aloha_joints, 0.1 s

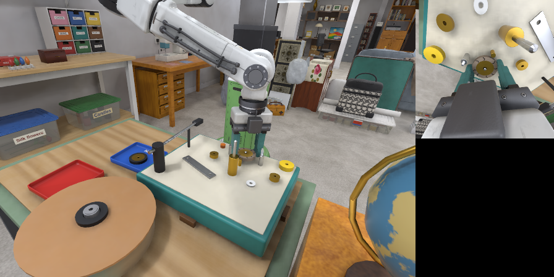R joints -14 86 -116 101 -100 65 -110, 520 370 896, 0 0 -100, 74 -68 0, 54. Torso joints 507. Base. Camera 981 618 1208, -67 -57 -47, -66 75 4
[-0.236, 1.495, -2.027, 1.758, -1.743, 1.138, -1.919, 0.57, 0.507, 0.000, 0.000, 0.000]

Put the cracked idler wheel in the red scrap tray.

[-0.224, 1.537, -1.997, 1.793, -1.706, 1.162, -1.917, 0.47, 0.507, 0.000, 0.000, 0.000]
